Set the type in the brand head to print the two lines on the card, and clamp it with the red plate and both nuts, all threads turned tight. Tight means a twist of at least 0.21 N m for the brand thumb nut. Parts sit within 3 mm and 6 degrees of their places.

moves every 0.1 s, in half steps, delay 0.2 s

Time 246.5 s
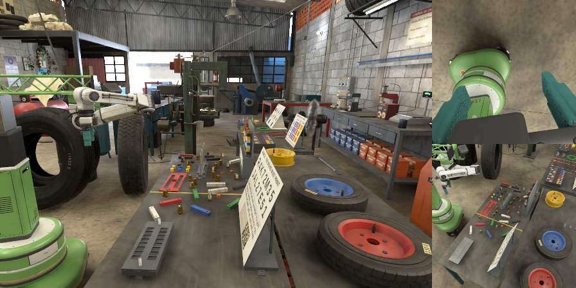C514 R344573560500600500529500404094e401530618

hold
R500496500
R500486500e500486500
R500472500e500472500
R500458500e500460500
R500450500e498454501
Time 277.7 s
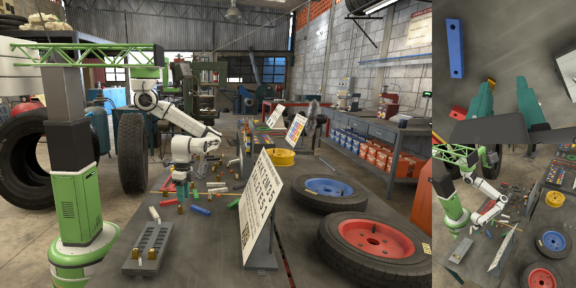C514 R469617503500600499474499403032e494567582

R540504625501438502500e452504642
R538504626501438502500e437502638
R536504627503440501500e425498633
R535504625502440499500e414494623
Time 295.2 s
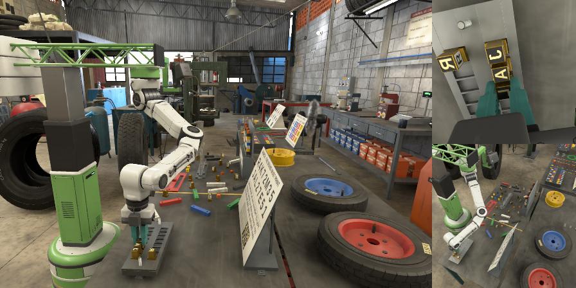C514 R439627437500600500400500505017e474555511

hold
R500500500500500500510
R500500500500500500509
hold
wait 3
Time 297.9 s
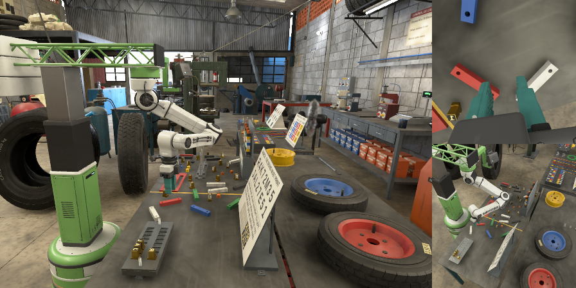C514 R452616520500600499485499401032e492565596

R525502619503448501500e426472657
R524502613500450500500e413464645
R522500607500452500500e403458633
R519500602503454501500e398458615
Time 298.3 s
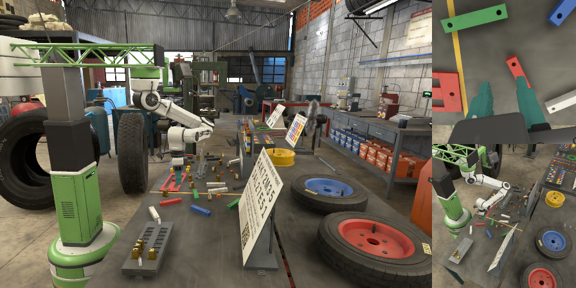C514 R457617546500600499525499403032e477559630

R516500599503456501500e391454601
R513502598500458500500e372464588
R508502598500458500500e364466576
R505500600500458500500
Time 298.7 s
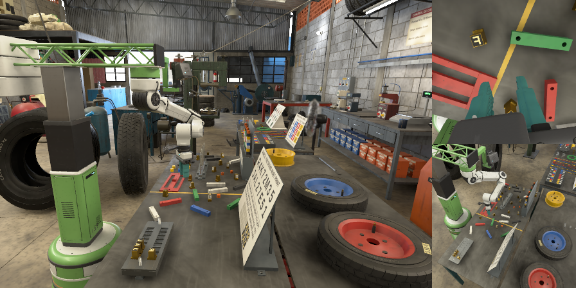C514 R461617568500600500556500417032e452551652

R503500606500456500500
R503502610500452500500
R502502613500450500500
R503500615500448500500e384458508
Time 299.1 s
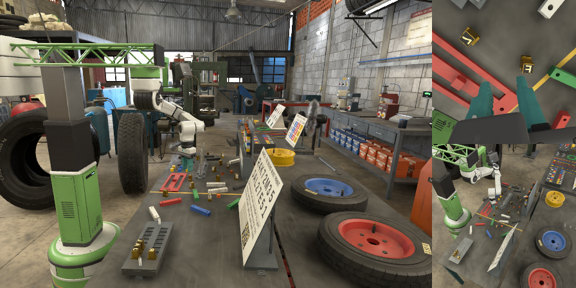C514 R462617590500600499580500440032e422541663

R503500619502444499500e399464499
R505502623502442499500e407474492
R505502627500438500500e422484487
R507502631500436500500e436492487
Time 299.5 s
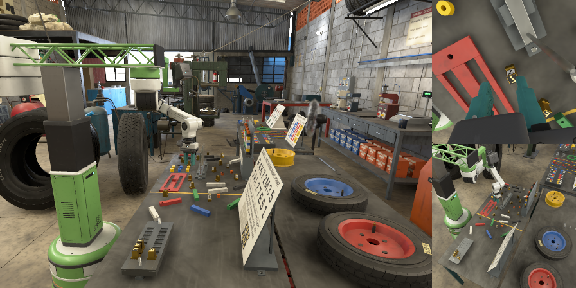C514 R463618615500600500597500476032e399533664

R508502630500436500500e452500488
R507500628500436500500e469502491
R509502627500436500500e484506495
R510502629502438499500e496510497
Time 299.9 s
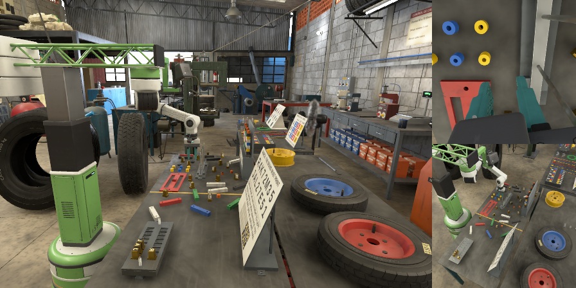C514 R465618643500600499597500523032e388533661

R511502626502444499500e509512500
R510506620502452499500e520510504
R511510617500454500500
R514514618502450499500
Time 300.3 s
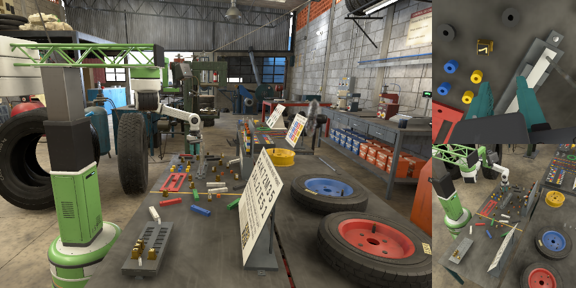C514 R467618671500600499578500563032e389535661

R512520606503448501500
R509524585503446501500e546518506
R507524559502454499500e536512505
R506522530502472499500e522516500
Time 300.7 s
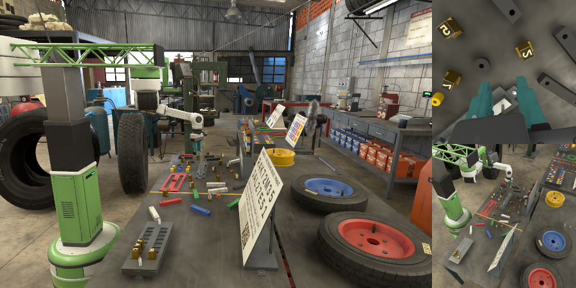C514 R469622694500600499549501587032e398539663

R504516509502488499500e511512499
hold
R500502500
R500500500500500500500
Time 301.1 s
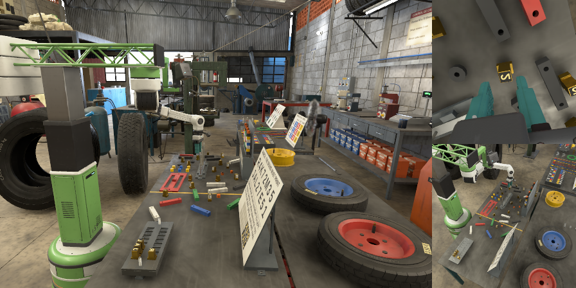C514 R469626700500600500532500595032e401541663

hold
hold
R501516502
R500532504
R499536503
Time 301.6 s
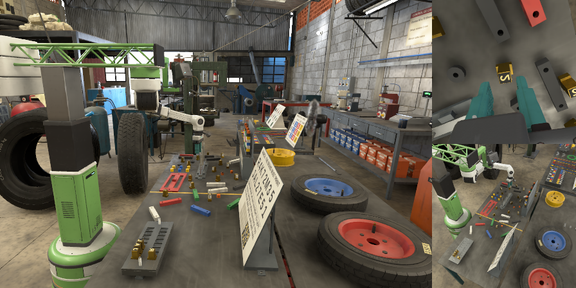C514 R470626701500600500532500595032e401542662

R498530501500500500468
R499522498
R500512500
R500504500
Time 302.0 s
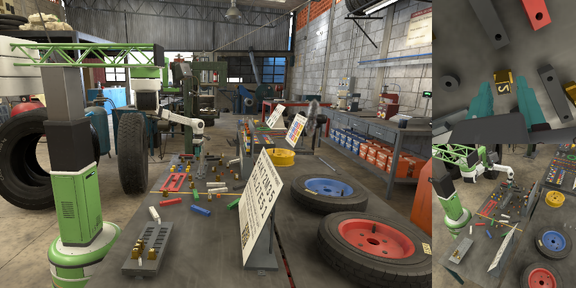C514 R469634701500600499532501595032e403547661

R500502500
hold
hold
hold
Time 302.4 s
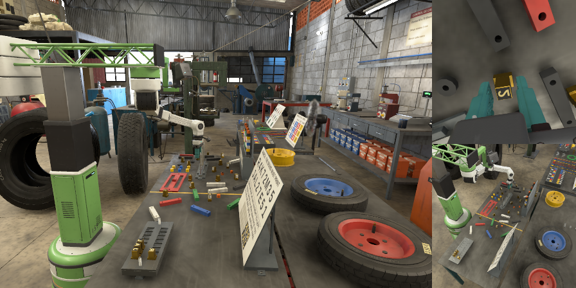C514 R469635701500600500532500595030e403547661

hold
R502486499
R501472497500502500500
R500454496500508500500
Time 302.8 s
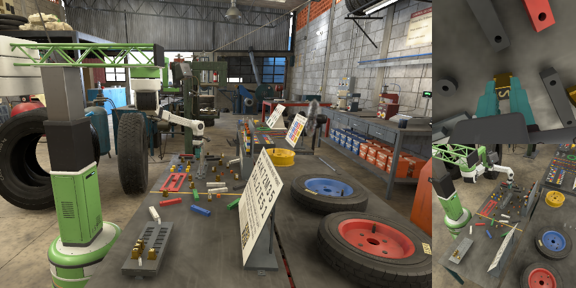C514 R469635701500600500532500595017e403547661

R496442488500516500500e479460508
R496446469500536500500
R493460445500556500500
R493474423500564500500
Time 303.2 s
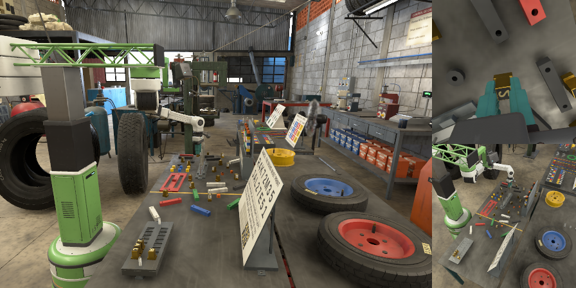C514 R469625699500600500540500591017e398540663

R490480407500562500500e462476496
R490484389498556501500e467476496
R489488378498552501500e473482495
R490492371498552501500e480488496
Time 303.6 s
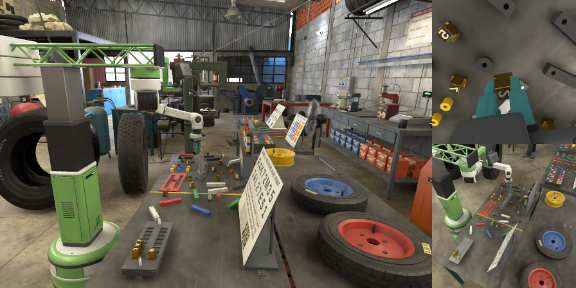C514 R468619682501600501577499564017e390535662

R489494369498552501500e490490498
R490496367500554500500e503492501
R491496368500556500500e518494505
R494496369498558501500e531498509
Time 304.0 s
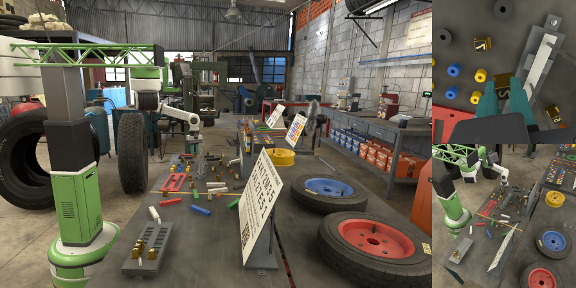C514 R465618654500600500595500530017e387532661

R493496369498560501500e546502511
R495496368500562500500e564506513
R497496368500562500500
R499496376498562501500
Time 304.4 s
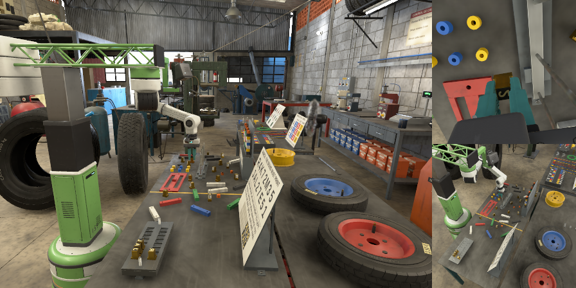C514 R464617626500600500599500486017e397533664

R498496383499562503500
R500496382500560500500
R500496382500560500500e644536480
R500496386500558500500e650536466
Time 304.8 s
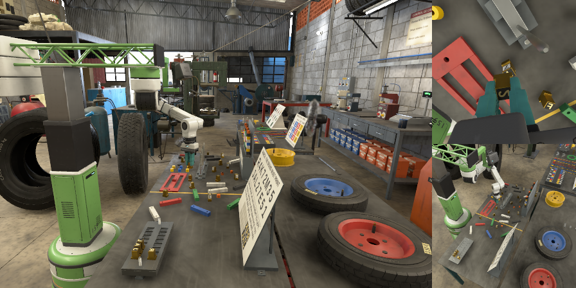C514 R464616599500600500582500443017e420539664

R498496392500556500500e647540450
R495496395498554501500e636540437
R492496397498552501500
R488496399500550500500
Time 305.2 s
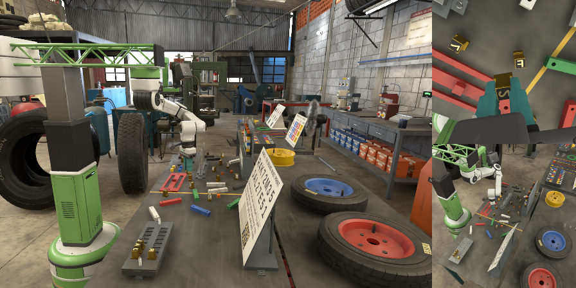C514 R463616575500600500551500414017e452547654

R483498397500548500500
R477498395499546498500
R475496394499544498500e597538367
R474496393500542500500e586532357
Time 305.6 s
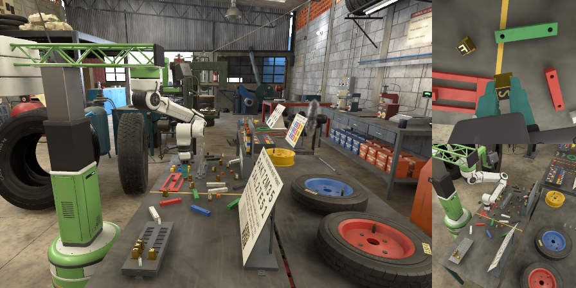C514 R460616553500600500516500401017e476557631

R475496390498538501500e566530354
R471496383498538501500e551528346
R470496376500540500500e540520337
R471496374500546500500e531504337
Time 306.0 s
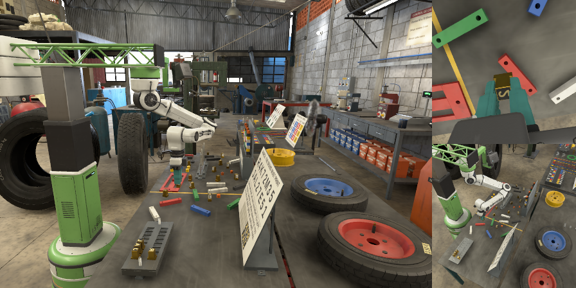C514 R455615530500600500486500401017e492564600

R473496373497554499500e520490345
R475496372497562499500e510480352
R477496371498566501500e499470358
R478496370500568500500e491464364
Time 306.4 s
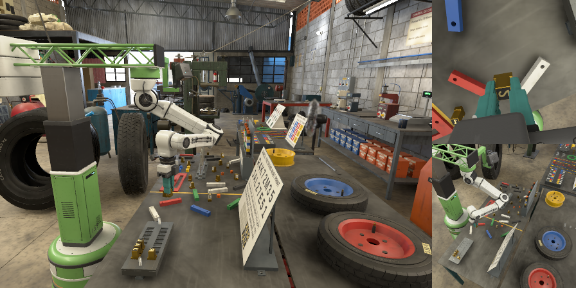C514 R448614503500600500451500413017e497563565

R480494369497568499500e479464372
R480494369497568499500e472462380
R482494373498568501500e465462388
R484496376498566501500e458466398
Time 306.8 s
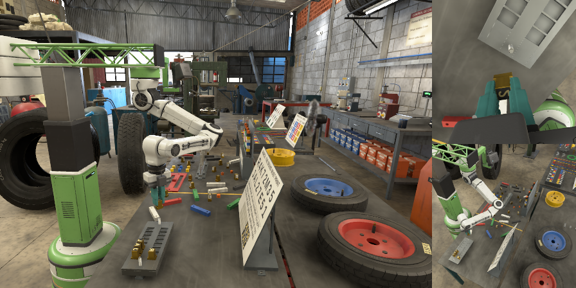C514 R443614475500600501415500447017e493555537

R486500386497560499500e454472411
R490512407497548499500e457482430
R494524429497536499500
R500540460497522499500
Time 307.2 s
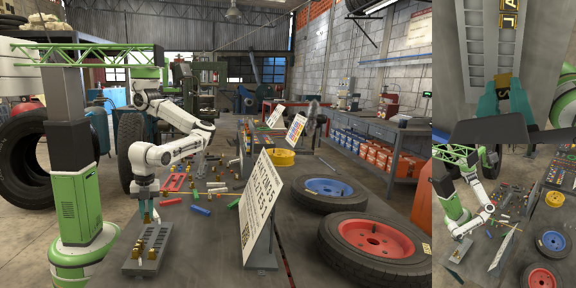C514 R439614450500600501400500491017e483550517

R504548485
R505542497
R504526500
R502512499
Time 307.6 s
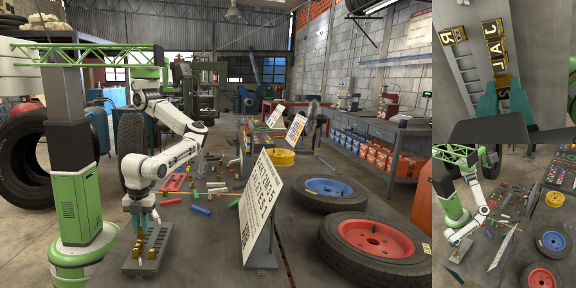C514 R438623443500600500400500504017e478553514

R501504502500502500500
R501498502
R500498500500500500500
hold
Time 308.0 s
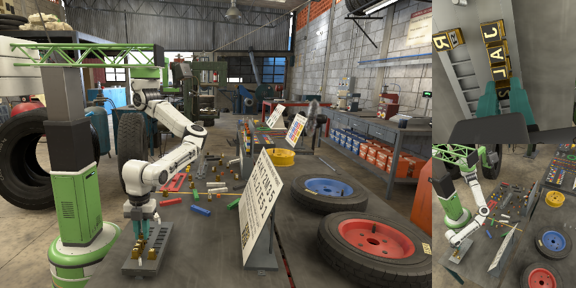C514 R439625443500600500400500505017e478554514

R500498500
hold
R503500501
R502504499
R500510500
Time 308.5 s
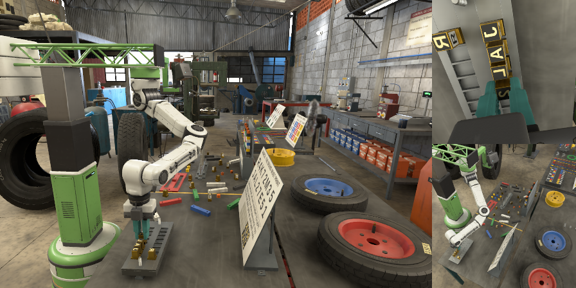C514 R439625443500600500400500505017e478554514

R498514501
hold
R500502500
hold
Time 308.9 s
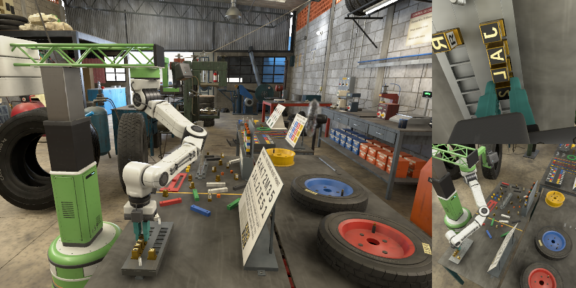C514 R439627443500600500400500505017e478556515

hold
R500502500500500500510
R500502500500500500509
hold
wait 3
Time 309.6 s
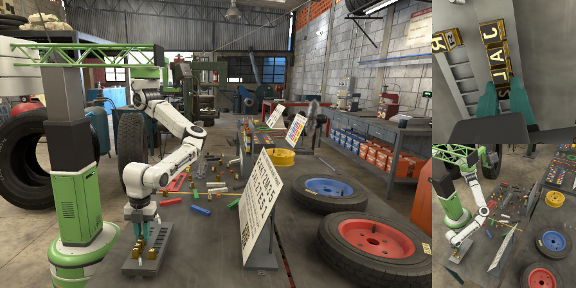C514 R439628443500600500400500505027e477556515

R500492500
R500480500
R500478500
R500488500e495520507
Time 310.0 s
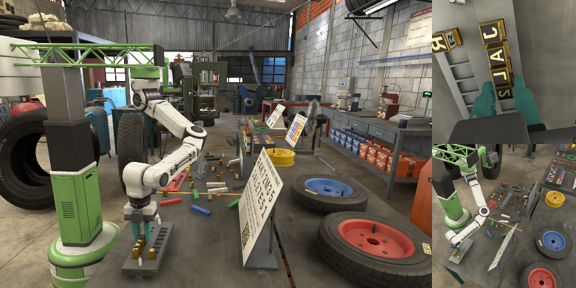C514 R439626443500600500400500505026e478555515

R500496500e484544512
Re480552514
Re478548513
Re475548512
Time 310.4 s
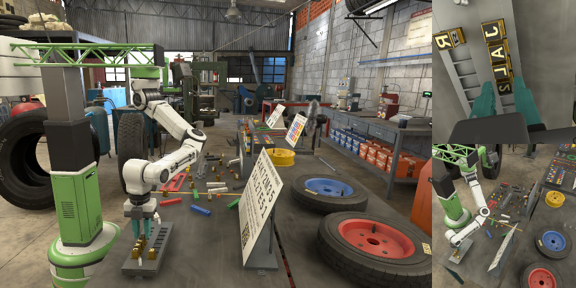C514 R439624443500600500400500505026e476562517

R500484504500500500506
R501460515
R503450534499498498500
R506464562500496500500
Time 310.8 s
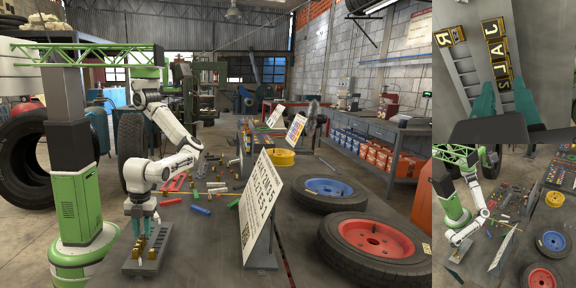C514 R439620444500600500400500505026e474567519

R508482589500494500500e542514566
R512494615502494499500e556502586
R515502629502494499500e564486598
R515506635503494501500e558490608
